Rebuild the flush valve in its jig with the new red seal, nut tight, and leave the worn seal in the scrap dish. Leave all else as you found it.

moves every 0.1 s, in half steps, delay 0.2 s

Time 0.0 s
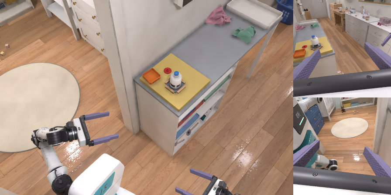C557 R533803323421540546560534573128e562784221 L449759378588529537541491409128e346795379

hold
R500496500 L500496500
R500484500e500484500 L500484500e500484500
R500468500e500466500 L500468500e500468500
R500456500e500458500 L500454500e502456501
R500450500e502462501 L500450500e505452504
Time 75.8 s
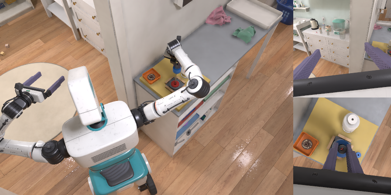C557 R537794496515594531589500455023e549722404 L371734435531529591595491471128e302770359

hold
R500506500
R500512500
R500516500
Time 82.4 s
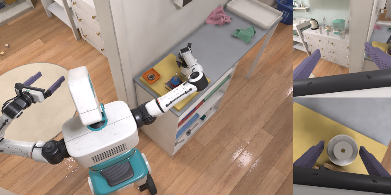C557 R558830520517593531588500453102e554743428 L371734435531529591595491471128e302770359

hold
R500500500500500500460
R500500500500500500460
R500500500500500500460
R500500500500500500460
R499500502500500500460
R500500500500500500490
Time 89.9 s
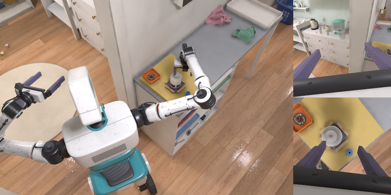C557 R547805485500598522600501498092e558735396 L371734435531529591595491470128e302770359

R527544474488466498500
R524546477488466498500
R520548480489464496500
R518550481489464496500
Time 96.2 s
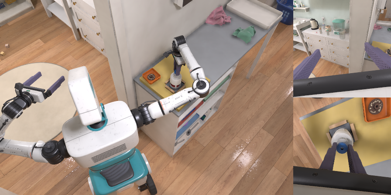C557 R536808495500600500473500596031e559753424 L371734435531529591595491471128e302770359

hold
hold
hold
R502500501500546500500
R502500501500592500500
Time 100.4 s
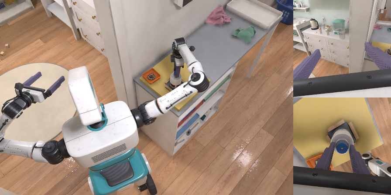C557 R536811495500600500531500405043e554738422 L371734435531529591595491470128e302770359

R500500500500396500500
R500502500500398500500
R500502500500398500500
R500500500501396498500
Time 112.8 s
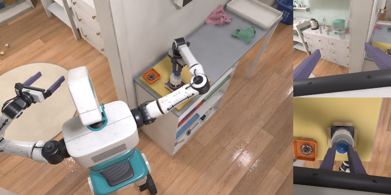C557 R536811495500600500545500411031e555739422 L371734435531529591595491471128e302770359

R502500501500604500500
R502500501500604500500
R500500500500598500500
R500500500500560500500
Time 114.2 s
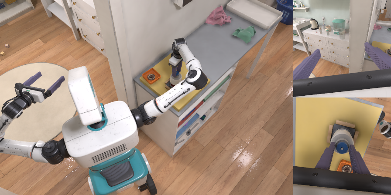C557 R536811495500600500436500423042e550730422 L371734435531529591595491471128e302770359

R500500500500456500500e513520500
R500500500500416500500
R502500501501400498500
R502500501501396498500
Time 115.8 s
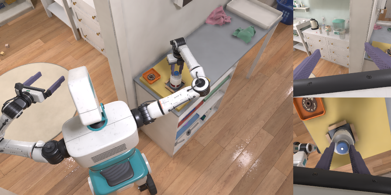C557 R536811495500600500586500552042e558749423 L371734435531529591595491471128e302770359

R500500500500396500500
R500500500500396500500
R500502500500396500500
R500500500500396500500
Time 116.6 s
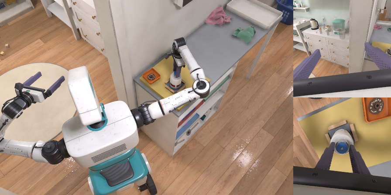C557 R536811495500600500455500589042e559754424 L371734435531529591595491470128e302770359

R501500498500396500500
R501500498498402499500
R500500500500440500500
R499500502500480500500
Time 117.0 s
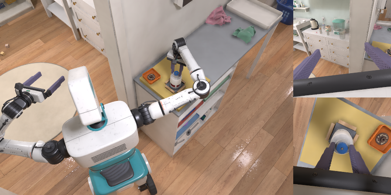C557 R536811495500600500405500532042e560755424 L371734435531529591595491470128e302770359

R500500500
hold
hold
hold
R500500500500500500460
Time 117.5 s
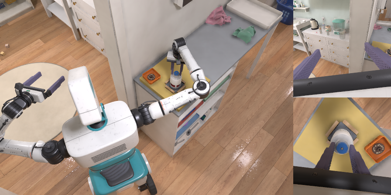C557 R536811495500600500403500524042e560756424 L371734435531529591595491471128e302770359

R500500500500500500460
R500500500500500500460
R500500500500500500469
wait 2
R500500500500524500500
R500500500500564500500
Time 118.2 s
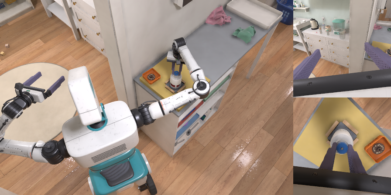C557 R536811495500600500403500524031e560756424 L371734435531529591595491471128e302770359

R500500500500592500500e500500500
R500500500500600500500
R500500500500602500500
R500500500500602500500
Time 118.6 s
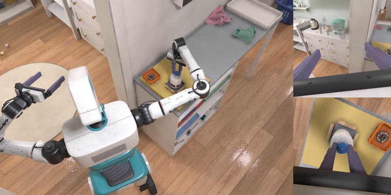C557 R536811495500600500427500568031e560755424 L371734435531529591595491471128e302770359

R500500500500602500500
R500500500500602500500
R500500500500602500500
R500500500500602500500
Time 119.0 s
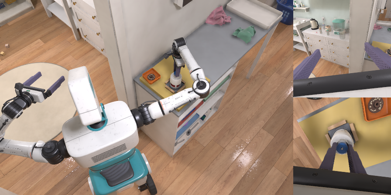C557 R536811495500600500496500600031e559753424 L371734435531529591595491471128e302770359

R500500500500602500500
R500500500500602500500
R500500500500602500500e498492499
R500500500500602500500
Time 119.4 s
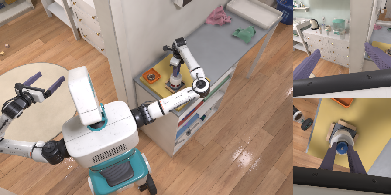C557 R536811495500600500567500574031e559750423 L371734435531529591595491471128e302770359

R500500500500602500500
R500500500500602500500
R500500500500602500500
R500500500500602500500
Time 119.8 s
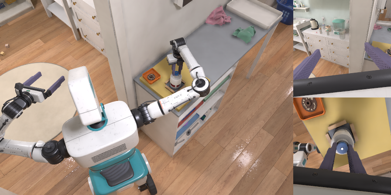C557 R536811495500600500600500505031e558747423 L371734435531529591595491471128e302770359

R500500500500602500500
R500500500500602500500
R500500500500602500500
R500500500500602500500
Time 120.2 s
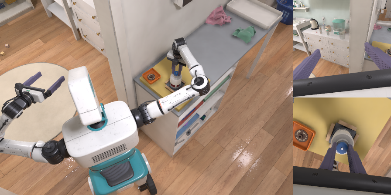C557 R536811495500600500568500427031e556742422 L371734435531529591595491471128e302770359

R500500500500600500500
R500500500500600500500e490480498
R500500500500602500500
R500500500500602500500
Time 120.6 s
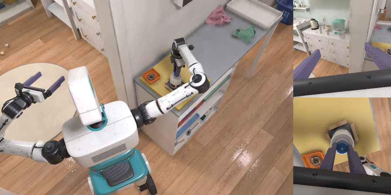C557 R536811495500600500508500400031e554737422 L371734435531529591595491471128e302770359

R500500500500580500500
R500500500500540500500
hold
hold
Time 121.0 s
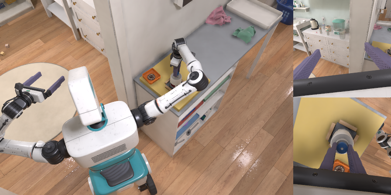C557 R536811495500600500446500416030e551732422 L371734435531529591595491471128e302770359

R500500500500502500530
hold
hold
hold
hold
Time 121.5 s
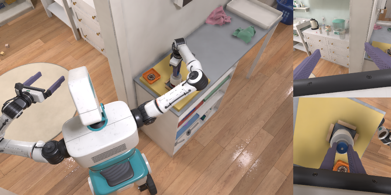C557 R536811495500600500446500416047e551732422 L371734435531529591595491471128e302770359

hold
R500496500
R500478500
R500460500503498499500
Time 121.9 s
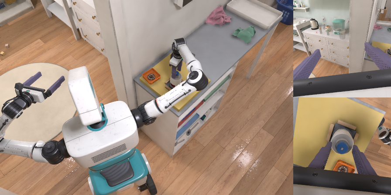C557 R536811495500600500445500416060e551732422 L371734435531529591595491471128e302770359

R499450497508488496500
R498448495511476493500
R494450487514472490500
R488454481514470490500
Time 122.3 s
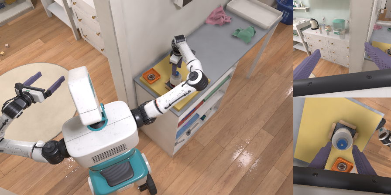C557 R536801494503600505453506412060e551729417 L371734435531529591595491471128e302770359

R487458472512470490500
R485464467513472488500
R482470463513472488500
R482474463511474487500e507502447
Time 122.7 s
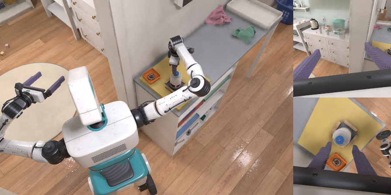C557 R533792488509598518475519405060e551725405 L371734435531529591595491470128e302770359

R486482469508478490500e510510461
R491490479505486493500e509514476
R493496489501492496500e506510489
hold
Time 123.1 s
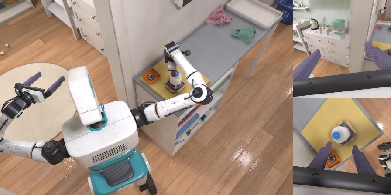C557 R530787481513595527493528404060e553727396 L371734435531529591595491471128e302770358

hold
hold
hold
hold
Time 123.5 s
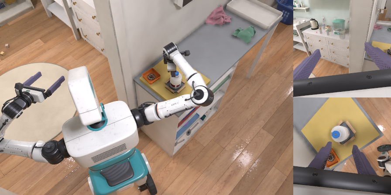C557 R530787481513596527494528404060e553727395 L371734435531529591595491471128e302770359

hold
R500502500
hold
hold
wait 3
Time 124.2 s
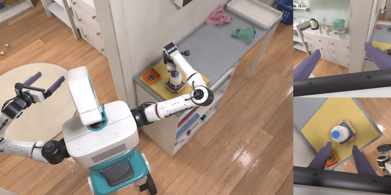C557 R530788481513596527494527404060e553727395 L371734435531529591595491471128e302770359

hold
hold
hold
hold
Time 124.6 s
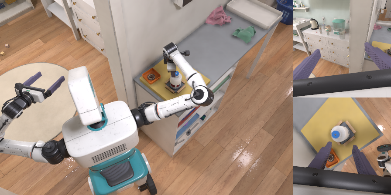C557 R530788481513596527494527404060e553727395 L371734435531529591595491471128e302770359

hold
hold
hold
hold
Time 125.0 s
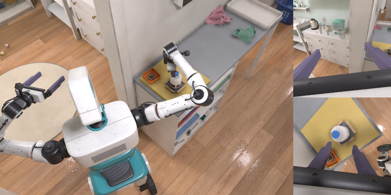C557 R530788481513596527494527404060e553727395 L371734435531529591595491471128e302770359

done
